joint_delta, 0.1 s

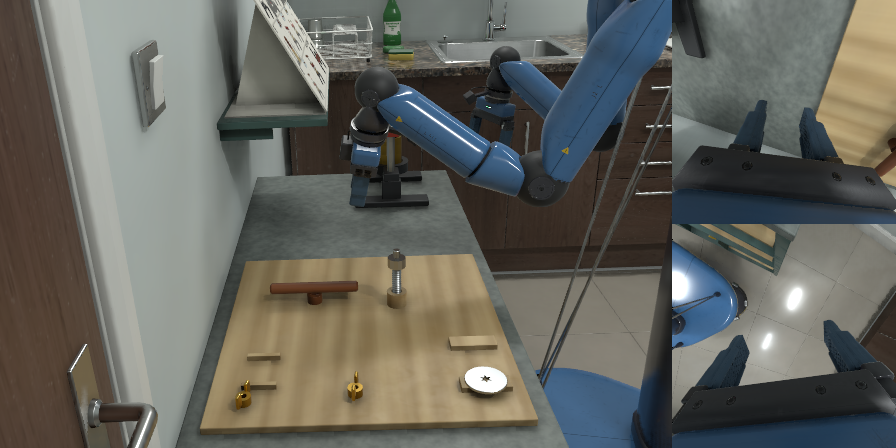R joints 46 -9 126 7 -111 90, 307 -412 851, 15 1 -99, 72 -69 10, 94. L joints -1 18 107 15 -112 16, 555 153 932, 21 -25 -95, -11 95 -28, 42. Torso joints 661. Base. Camera 340 1360 1408, 19 -89 -40, -98 -19 -4

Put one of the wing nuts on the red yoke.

L554492485485500529500 B500500500
